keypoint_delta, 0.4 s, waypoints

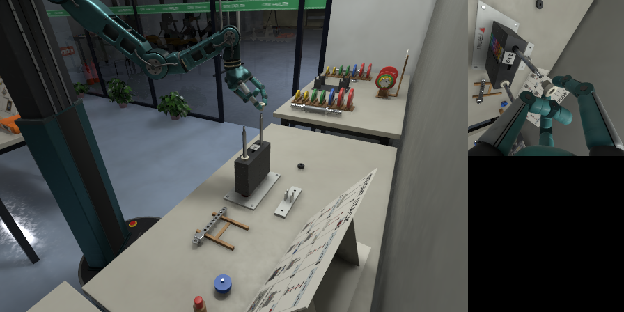R 72 317 874, 58 74 -35, 61 -68 -41, 33, tips 0 30 106, 19 11 155, -20 11 155. Base. Camera 636, -2 51 86, 100 4 0

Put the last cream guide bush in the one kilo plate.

R502593503506491495489512507t500500500i488493495m512493495 B500500500
